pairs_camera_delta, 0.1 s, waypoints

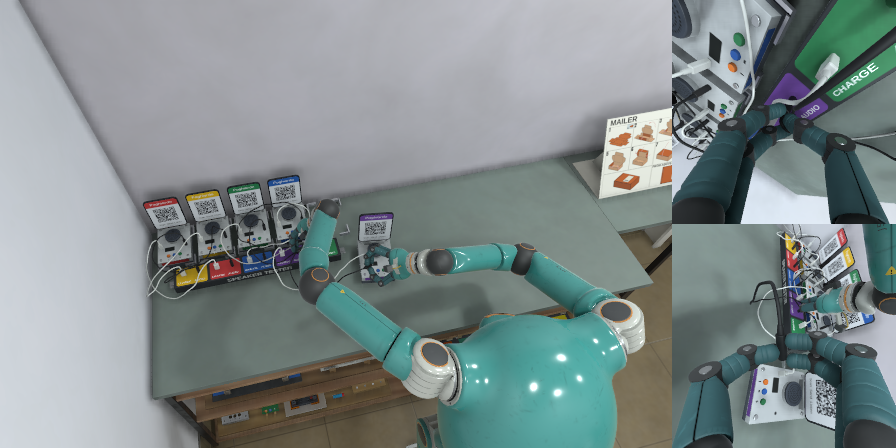R 93 124 1401, -78 9 61, -18 -98 -8, 5, tips 0 -13 129, 12 9 130, -12 9 130. L -133 78 1576, -46 50 74, 64 76 -12, 0, tips 0 7 144, 12 -6 147, -12 3 144. Base. Camera 1388, -1 -59 -80

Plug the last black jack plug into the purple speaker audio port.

R: position x=+0 y=-1 z=+0 rotation rx=-0.1 ry=+0.0 rz=+0.1 grip=-5 thumb thumb_x=+0 thumb_y=+5 thumb_z=-3 index index_x=+0 index_y=-3 index_z=-2 middle middle_x=+0 middle_y=-4 middle_z=-2 | L: position x=-1 y=+6 z=+6 rotation rx=-0.5 ry=+0.1 rz=+0.0 thumb thumb_x=+0 thumb_y=-17 thumb_z=-9 index index_x=+0 index_y=+18 index_z=-9 middle middle_x=+0 middle_y=+10 middle_z=-6 | base forward=+0 left=+0 turn_left=+0.0
